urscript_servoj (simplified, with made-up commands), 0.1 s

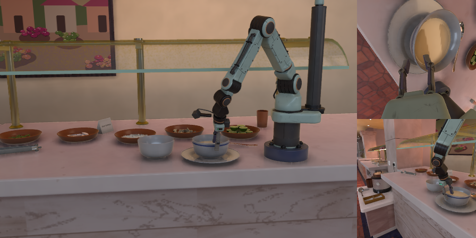R joints 30 40 -17 121 15 32 24, 139 -267 1124, -42 -14 -90, -87 -23 44, 34. Camera 1404 -157 1463, -96 -19 -19, -19 98 -1
servoj([0.5284, 0.6978, -0.2941, 2.1088, 0.2597, 0.5602, 0.4133])
rq_move(161)

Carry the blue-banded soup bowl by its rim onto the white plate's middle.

servoj([0.4891, 0.6148, -0.3040, 2.0905, 0.2925, 0.6648, 0.3894])
